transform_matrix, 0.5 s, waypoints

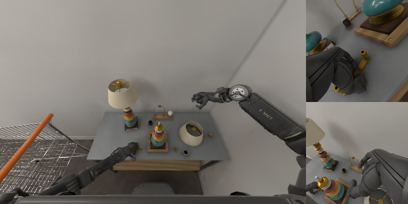R 496 -224 431, -24 65 -72, 97 14 -19, 21, tips 14 16 91, 14 62 91, 5 37 62, -9 34 55, -18 33 50. L 392 132 -2, -5 -17 -98, -97 25 0, 13, tips 14 -21 90, 15 -55 92, 6 -37 61, -8 -34 54, -18 -33 49. Base. Head 0 48. Camera 132 -1 856, 67 0 -74, 0 -100 0
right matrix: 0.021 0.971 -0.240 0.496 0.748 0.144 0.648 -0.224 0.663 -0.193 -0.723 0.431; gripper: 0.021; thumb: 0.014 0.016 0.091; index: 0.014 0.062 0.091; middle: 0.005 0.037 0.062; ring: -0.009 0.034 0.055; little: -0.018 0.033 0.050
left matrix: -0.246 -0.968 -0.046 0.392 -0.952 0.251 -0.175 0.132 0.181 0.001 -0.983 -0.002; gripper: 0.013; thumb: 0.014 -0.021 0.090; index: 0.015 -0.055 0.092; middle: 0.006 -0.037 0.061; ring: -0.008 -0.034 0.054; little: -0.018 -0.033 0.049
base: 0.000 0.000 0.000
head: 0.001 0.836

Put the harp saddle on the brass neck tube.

right matrix: 0.021 0.971 -0.240 0.496 0.748 0.144 0.647 -0.224 0.663 -0.193 -0.723 0.431; index: 0.013 0.062 0.091
left matrix: -0.247 -0.968 -0.046 0.393 -0.952 0.251 -0.175 0.133 0.181 0.001 -0.983 0.028; gripper: 0.011; index: 0.015 -0.052 0.091; middle: 0.006 -0.037 0.056; ring: -0.008 -0.034 0.051; little: -0.017 -0.033 0.046
